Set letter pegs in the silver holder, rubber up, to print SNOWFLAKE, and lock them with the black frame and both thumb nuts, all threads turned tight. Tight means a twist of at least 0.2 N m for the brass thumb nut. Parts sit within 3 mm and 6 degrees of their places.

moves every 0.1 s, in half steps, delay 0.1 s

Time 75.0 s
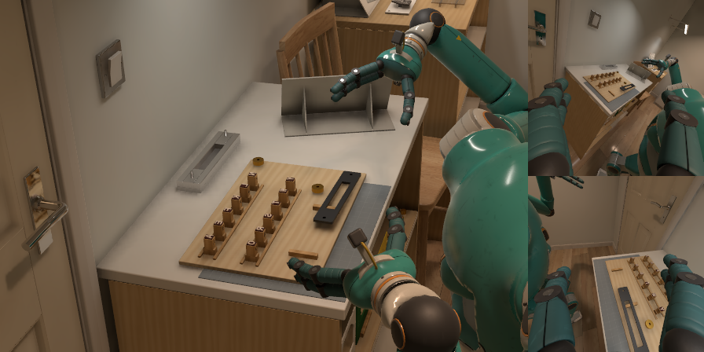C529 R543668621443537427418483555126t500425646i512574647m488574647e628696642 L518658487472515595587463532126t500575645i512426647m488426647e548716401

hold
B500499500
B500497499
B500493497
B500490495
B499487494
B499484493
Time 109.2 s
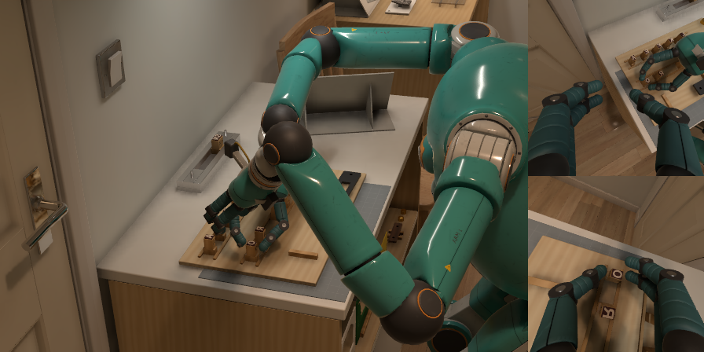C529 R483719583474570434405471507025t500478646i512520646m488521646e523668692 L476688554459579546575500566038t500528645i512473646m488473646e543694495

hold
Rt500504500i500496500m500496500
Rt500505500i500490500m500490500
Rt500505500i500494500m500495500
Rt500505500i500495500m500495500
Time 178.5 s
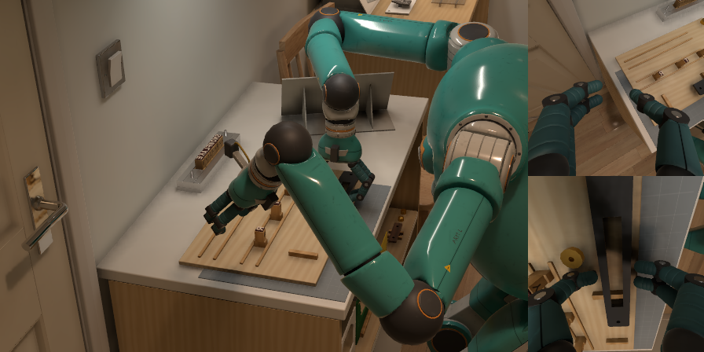C529 R527727634497600493594501465045t500468629i512530631m488530631e529664712 L476688554459579546575500566038t500528645i512473646m488473646e543694495

Ri500495500m500495500
Rt500506500i500495500m500495500
Ri500495500m500495500
Rt500498500i500498500m500495500
Rt500499499i500499499m500499499
Rt500502499i500498499m500499499
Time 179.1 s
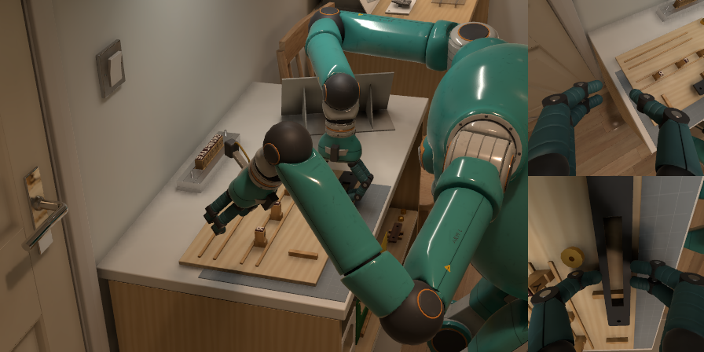C529 R527727634497600493594501465035t500472630i512525631m488524631e529664712 L476688554459579546575500566038t500528645i512473646m488473646e543694495

Rt500503499i500498499
Rt500504499i500497499m500498500
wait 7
R500488500
R500474500
R498454501
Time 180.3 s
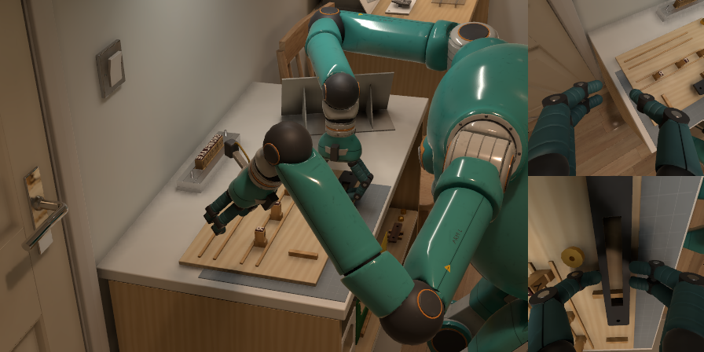C529 R527725634497600493594501465034t500473629i512524630m488524631e529662712 L476688554459579546575500566038t500528645i512473646m488473646e543694495

R492442502t500504499i500496499m500497499
R473452519502500499500t500505499m500496499
R448470536t500506498i500495498m500496498
R431486547501498497500e517494534
R423496554503498497500m500495498e516500529
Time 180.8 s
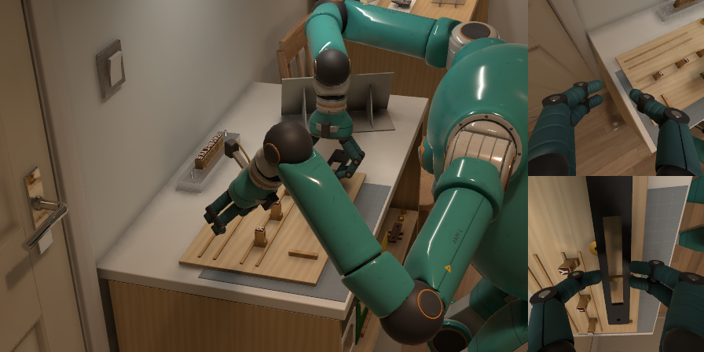C529 R520714639497600494594500465033t500474630i512524630m488524631e532657718 L476688554459579546575500566038t500528645i512473646m488473646e542694495

R420500558e515502527
R419500556503500501500
R422504557
R420498558503500501500
R419500556
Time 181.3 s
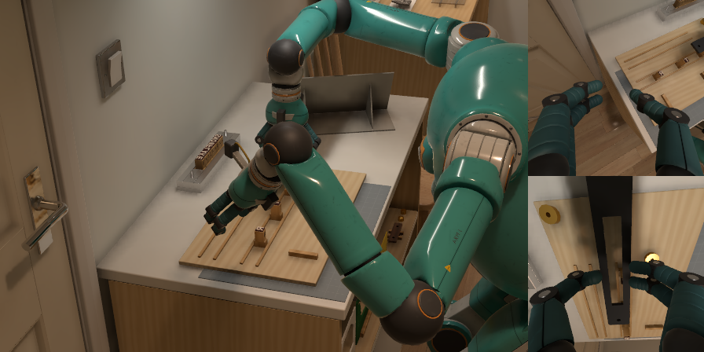C529 R498714655499600496594500466033t500474630i512524630m488524631e535659723 L476688554459579546575500566038t500528645i512473646m488473646e543694495

R421500555502498499500
R421500555504498499500e491500486
R421500555e490496482
R419498556
R419500556503500501500
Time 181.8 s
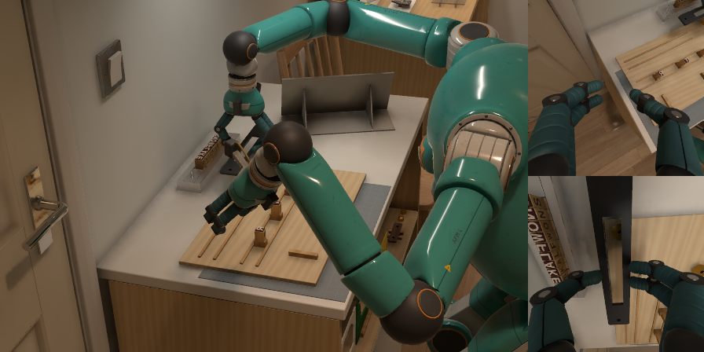C529 R476714671500600497594499467033t500474630i512524630m488524631e533660719 L476688554459579546575500566038t500528645i512473646m488473646e543694495

R423500554
R429502548
R450510533
R473518519
R490514508
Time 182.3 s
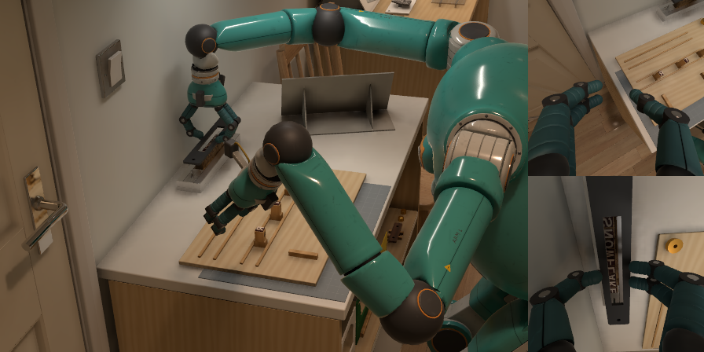C529 R458716683500600498594499467033t500474630i512524630m488524631e528662710 L476688554459579546575500566038t500528645i512473646m488473646e543694495

R495506504
hold
hold
hold
R497504503500502500500
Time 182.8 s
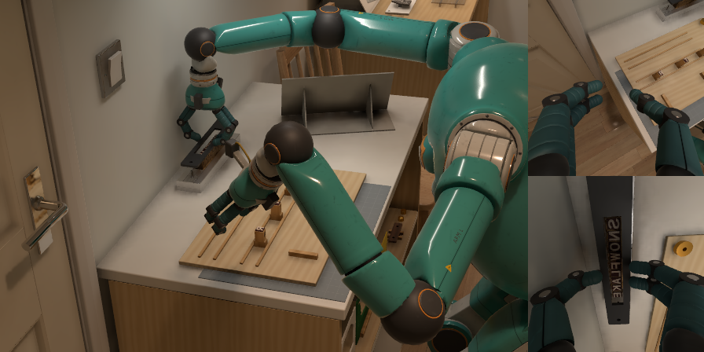C529 R458717683498600499594501467033t500474630i512524630m488524631e529663711 L477688554459579546575500566038t500528645i512473646m488473646e543694495

R498506501501502502500
R498506501501502504500
R500506500
R500504500500502500500
hold
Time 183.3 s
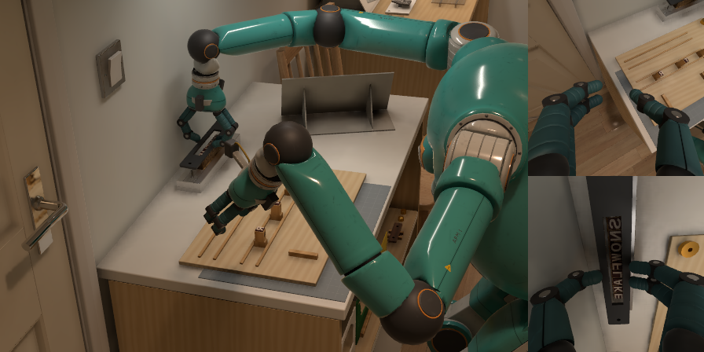C529 R458718684495600500594505466033t500474630i512524630m488524631e529663712 L476688554459579546575500566038t500528645i512473646m488473646e543694495

hold
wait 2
R502502499
R502506499497498497500
R503508501
R502510499
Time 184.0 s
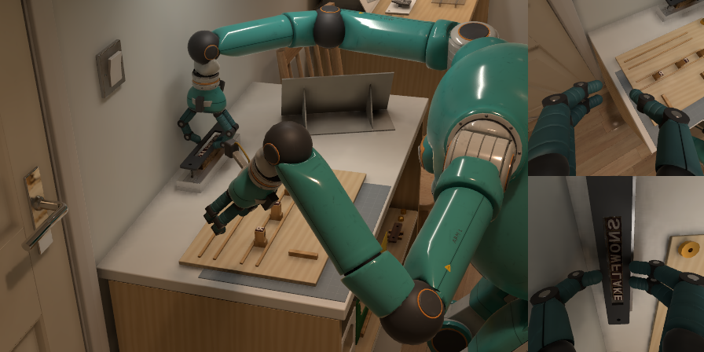C529 R458719684496600499594503466033t500474630i512524630m488524631e529664713 L476688554459579546575500566038t500528645i512473646m488473646e543694495

R500510500499500498500
R499510498
R499510498
R500512500
R500512500
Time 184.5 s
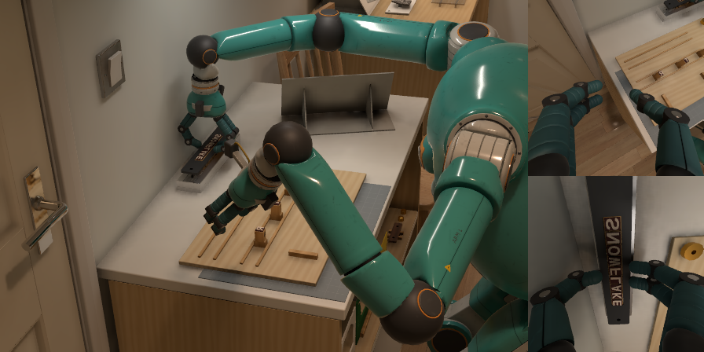C529 R458722683497600499594502466033t500474630i512524630m488524631e529665712 L476688554459579546575500566038t500528645i512473646m488473646e543694495

R500510500t500506496i500495499
R500510500
R500512500
R500512500e500498500
R500510500
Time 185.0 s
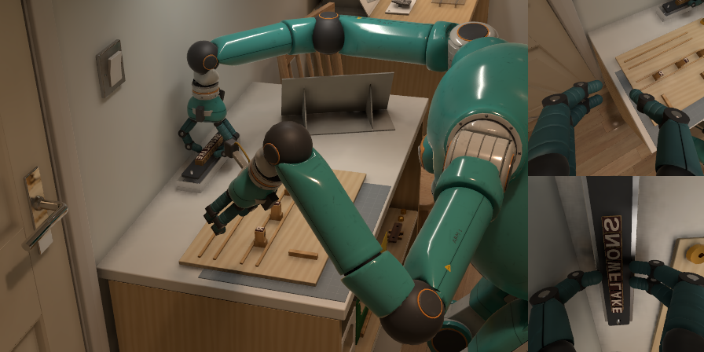C529 R458725683497600499594502466033t500474629i512524631m488524631e529666712 L476688554459579546575500566038t500528645i512473646m488473646e543694495

R500508500
hold
R500500500
hold
hold
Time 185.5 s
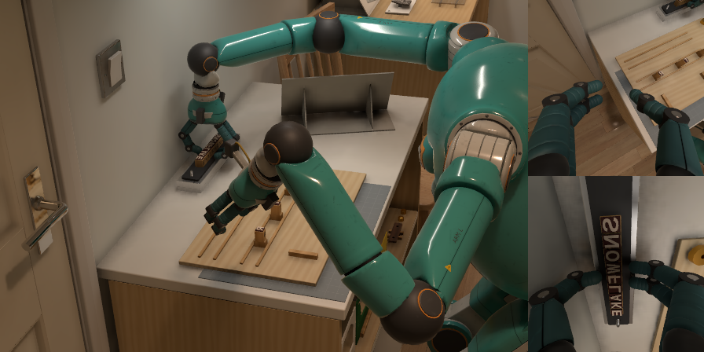C529 R458725683497600499594502466034t500473629i512524631m488524630e529666712 L476688554459579546575500566038t500528645i512473646m488473646e543694495

hold
hold
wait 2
R502500499
R508500498
R511502496
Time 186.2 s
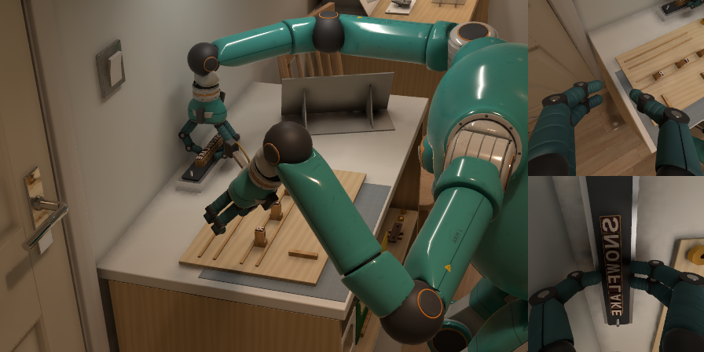C529 R458725683497600499594502466033t500473629i512524631m488524631e529666712 L476688554459579546575500566038t500528645i512473646m488473646e543694495

R513502496
R511500496
R511500496
R511500496
R511500496
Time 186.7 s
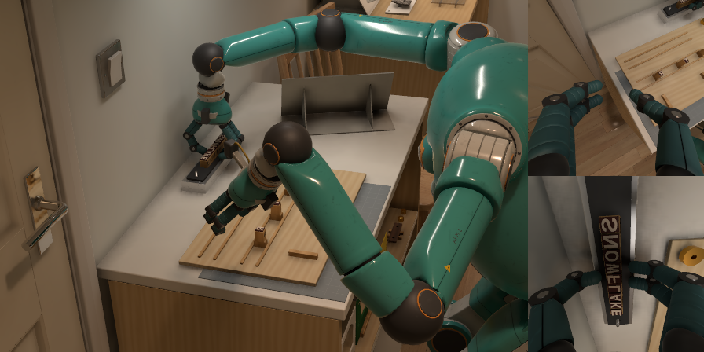C529 R462725682497600499594502466033t500473629i512523631m488523630e530666715 L476688554459579546575500566038t500528645i512473646m488473646e543694495

R511500496
R510500497
R506500498
hold
hold
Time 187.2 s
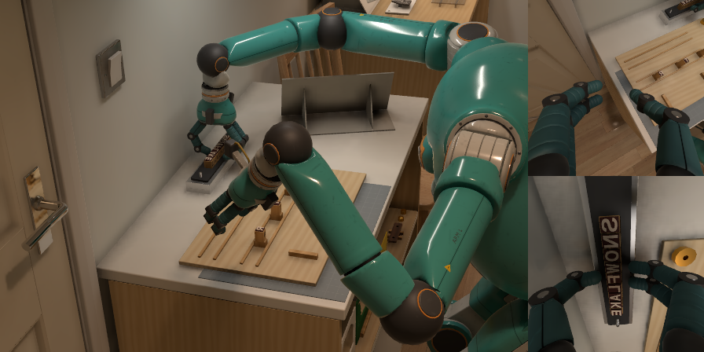C529 R463725682497600499594502466033t500473629i512523631m488523630e531666717 L476688554459579546575500566038t500528645i512473646m488473646e543694495

R502502499t500506498i500497499m500497499
Rt500502500i500499500m500499500
Rt500499500i500501500m500501500
Rt500498499i500503500m500503500
R500500500t500497499i500504500m500504500
Rt500496500i500505500m500505500
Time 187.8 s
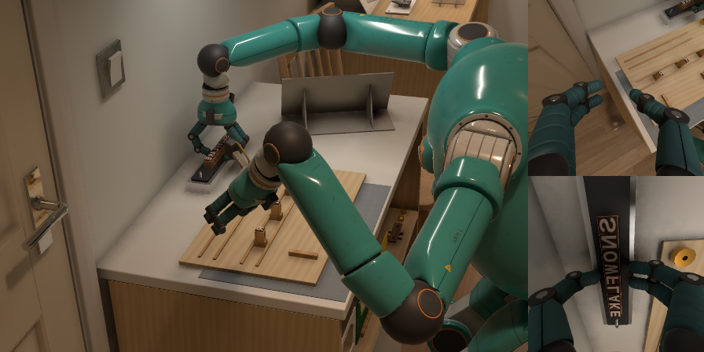C529 R464726681497600499594502466038t500471629i512525631m488525630e531666717 L476688554459579546575500566038t500528645i512473646m488473646e543694495

Rt500495500i500507500m500507500
Rt500497500
Rt500499500
Rm500501500
R500498500
R500484500
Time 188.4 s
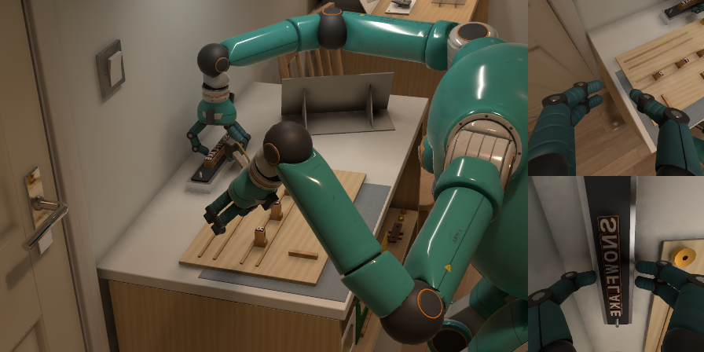C529 R464725682497600499594502466048t500467629i512532631m488532631e531666717 L476688554459579546575500566038t500528645i512473646m488473646e543694495

R500464500
R512440498501500497500
R526426496503500495500
R554444491e520466529
R580476487e533474550
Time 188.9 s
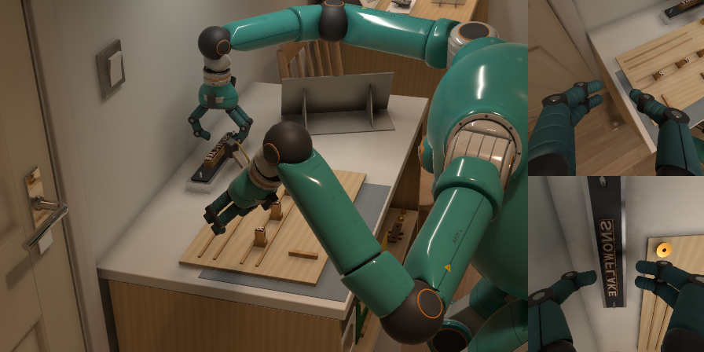C529 R468712681499600500594501467048t500467629i512532631m488532631e534658720 L476688554459579546575500566038t500528645i512473646m488473646e543694495

R574496489e529488543
R550500492
R526502496
hold
hold
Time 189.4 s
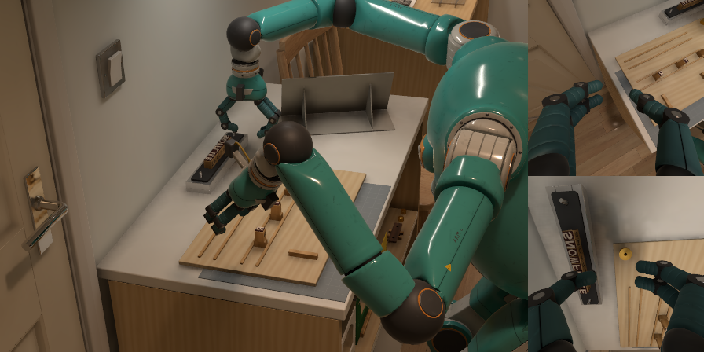C529 R482710679499600500594501467048t500467629i512532631m488532631e539657727 L476688554459579546575500566038t500528645i512473646m488473646e543694495

hold
Rt500499502i500501502m500501502
Rt500492509i500509509m500509509
Rt500478516i500524515m500524515
Rt500466514i500535513m500535513
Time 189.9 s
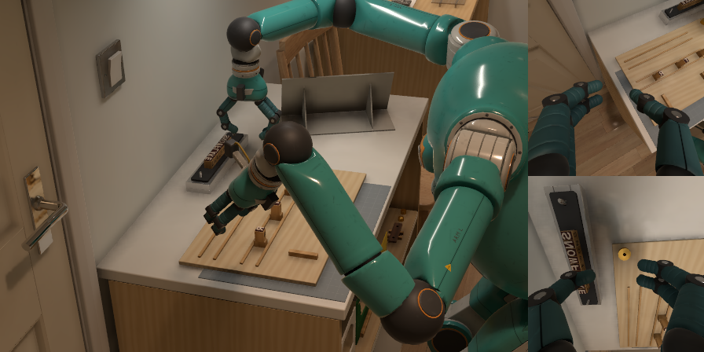C529 R482710679499600500594501467069t500457639i512543640m488543640e539657727 L476688554459579546575500566038t500528645i512473646m488473646e543694495

Rt500472507i500530506m500530506
Rt500482501
Rt500491499i500506500m500506500
Rm500502500
hold
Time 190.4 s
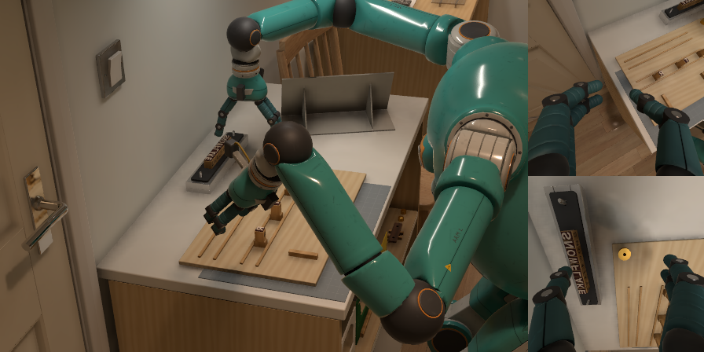C529 R482710679499600500594501467126t500426646i512574647m488574646e538657727 L476688554459579546575500566038t500528645i512473646m488473646e543694495

R499500496 B500500499
R495500491500498500500 B500500496
R493500484500496500500 B500500492
R490500476500494500500 B500500487
R485500469500494500500 B500500484
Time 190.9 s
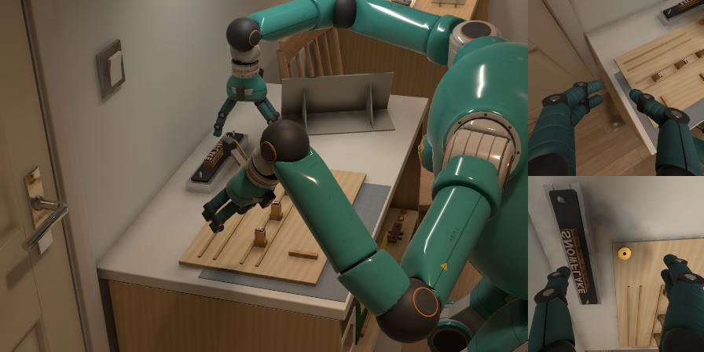C529 R482710678499600500594501467126t500425646i512574647m488574646e539657726 L475688557460579547577500564038t500528645i512473646m488473646e540694496

R484500465500492500500 B500500481
R484500463500492500500 B500500480
R485500465500492500500 B500500481
R485500467500492500500 B500500483
R486500471500494500500 B500500485
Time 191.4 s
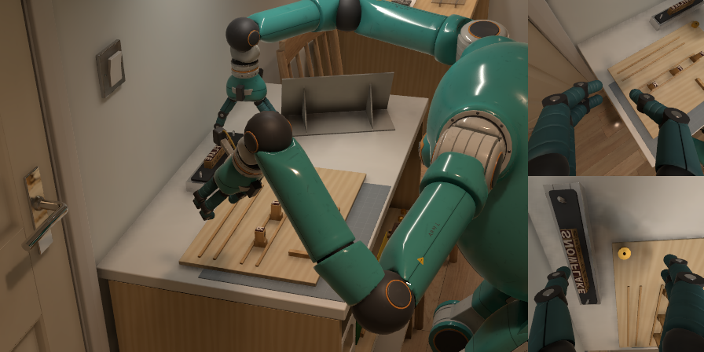C529 R481710678500600500594500467126t500425646i512574647m488574646e541658723 L471688567464579550581500559038t500528645i512473646m488473646e532693502

R490500478 B500500488
R494500487500498500500 B500500493
hold
hold
hold
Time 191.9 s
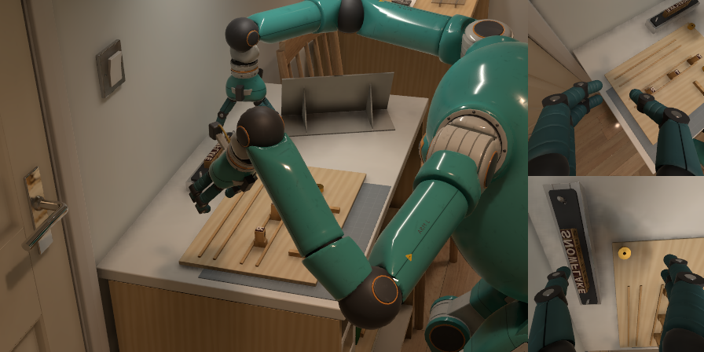C529 R481710678500600500594500467126t500425646i512574647m488574646e542658722 L470688571465579551582500557038t500528645i512473646m488473646e529693504

hold
R500502500500498500500t500505500i500495500m500495500 L502502510499492498500
R502502499500496500500t500512500i500488500m500488500 L506506522497480497500
R502504499500492500500t500511500i500489500m500488500 L510510535493470494500
R503504501500490500500t500510499i500490499m500489499 L515512548492464493500
R502504499500490500500t500507500i500490500m500489500 L518514558491462491500
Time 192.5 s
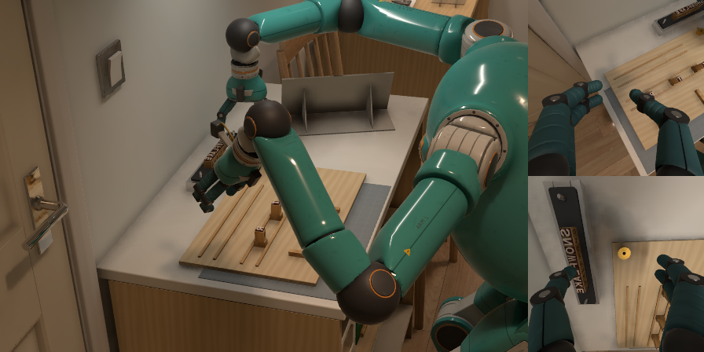C529 R482711678500600500596500471108t500437646i512562647m488561647e542658722 L471690576460582541571500570038t500528645i512473646m488473646e526686503

R502504499500490500500t500506500i500489500m500488500 L522516562491462489500e460420518
R502506499500490500500t500505500i500489500m500487500 L525518559492462488500e449436537
R503508501500492500500t500506500i500489500m500488500 L528518555494464487500e436476556
R503508501500492500500t500507500i500489500m500488500 L531518558496464486500e428492573
R502508499500490500500t500508500i500488500m500488500 L536518565495462485500e425490585
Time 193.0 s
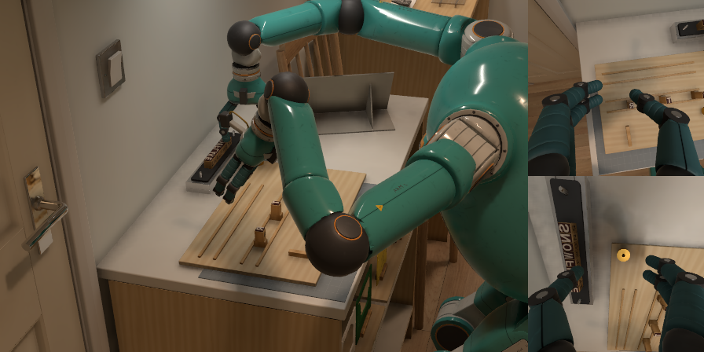C529 R482712678500600500598500479081t500446646i512546647m488543647e542659722 L478694592458589519543500590038t500528645i512473646m488473646e511673516

R504510498500490500500t500509500i500488500m500488500 L539518566497460484500e432484591
R504512500500490500500t500509500i500488500m500489500 L542518567497458484500e439482596
R504510500500488500500t500509500i500495500m500495500 L543518564496458482500e448478597
R504510500500490500500t500510500i500494500m500496500 L545518565499458483500e459476592
R504512498500490500500t500512500 L545520565501458482500e469472580
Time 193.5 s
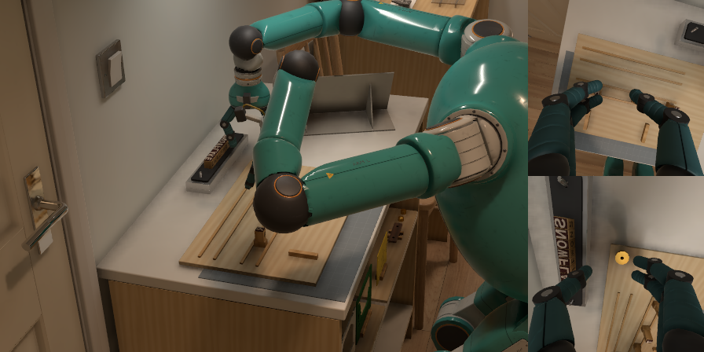C529 R483715678500600500599500490054t500460646i512531647m488529647e542661723 L489700610468595501505500600038t500528645i512473646m488473646e495668542

R504510498500490500500t500501500i500498500 L546520562502458481500e478470576
R504510498500490500500t500504499i500495499m500495499 L546520562503458483500e483470569
R504508500498490501500i500499500m500499500 L547520564506460484500e490470569
R504508500498488501500t500506499i500497499m500498499 L549520563508460483500e494470558
R502508499499488498500t500502500i500501500m500502500 L548520562508458483500e496474554
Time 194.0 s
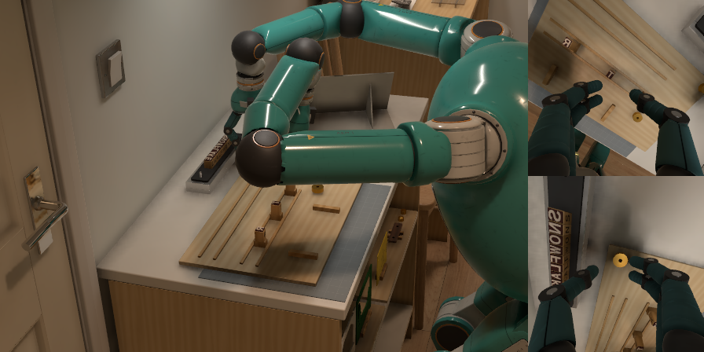C529 R484718678500600500600500499041t500468645i512526647m488526646e543662724 L503705627484599494467500594038t500528645i512473646m488473646e491659561

R502506499500490500500t500501500i500499500m500500501 L547520560509458485500e497492556
R502506499500490500500t500504500i500497500m500497500 L547524560510458484500e497514550
R503506501500490500500t500501500i500500501m500500501 L541530551509458487500e498522543
R502502499500490500500t500501500i500502500m500502500 L527536536507460492500e498522525
R502504499500490500500 L517540518505464496500
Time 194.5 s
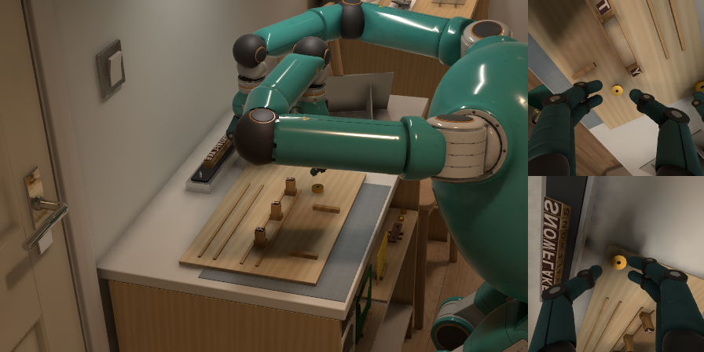C529 R485720677500600500600500509036t500472645i512525647m488525647e543663724 L515712643499600498432500574038t500528645i512473646m488473646e490662574

R499500498500492500500 L509530509504470498500
R500502500 L502520504502480499500
L500508500
hold
hold
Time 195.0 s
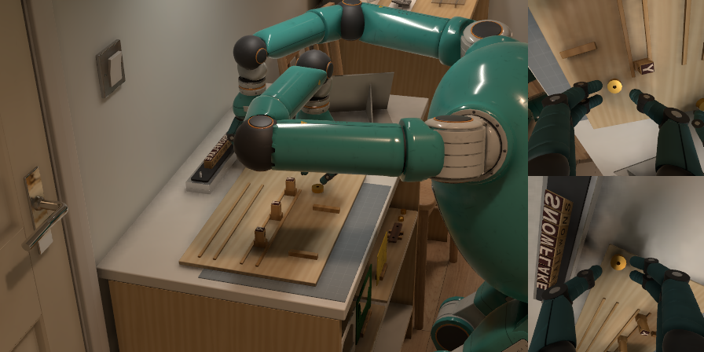C529 R485720677500600500599500514039t500472645i512527646m488527647e543663724 L517718645500600500420500559038t500528645i512473646m488473646e490664575

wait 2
R500502500 L500502500
R503506501 L500506500
R503510501 L501510502
R501510502 L501512502
R501510502 L501510502
